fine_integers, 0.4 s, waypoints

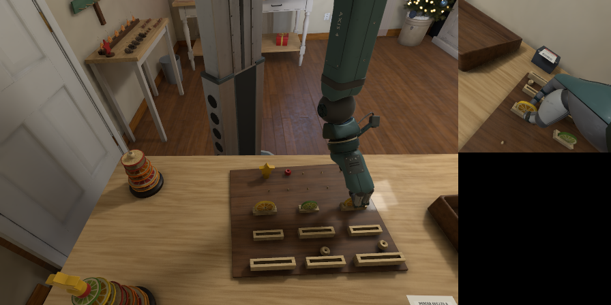R 551 -200 54, 14 17 -98, 75 -66 0, 8, tips 15 30 124, 16 62 125, 6 44 74. Base. Camera 597 -621 564, -55 43 -71, 67 74 -7
55056,-19962,5358,-27621,-12507,-3039,772,1544,2997,12415,1565,6183,12511,633,4356,7415,0,0,0

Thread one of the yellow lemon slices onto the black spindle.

55054,-19994,5405,-27652,-12493,-3036,0,1552,3591,12417,1667,5458,12547,615,4313,7423,-18,0,-2
